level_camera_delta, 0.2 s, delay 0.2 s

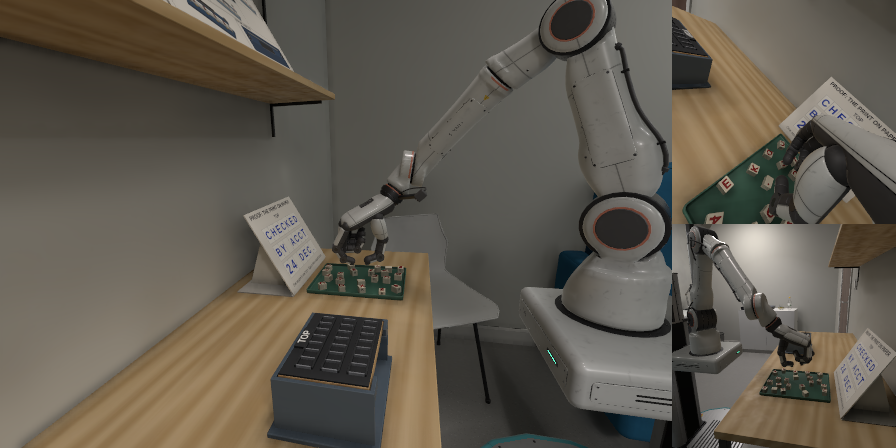R 52 317 836, -6 100 -1, -99 -6 -11, 9, tips 24 45 154, 25 89 156, 9 62 105, -14 57 94, -30 55 85. Base. Camera 379, -1 24 97, 100 3 0

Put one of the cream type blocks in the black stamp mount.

R503522499500499500500t500500499i500500500m500500500r500500500l500500500 B500500500
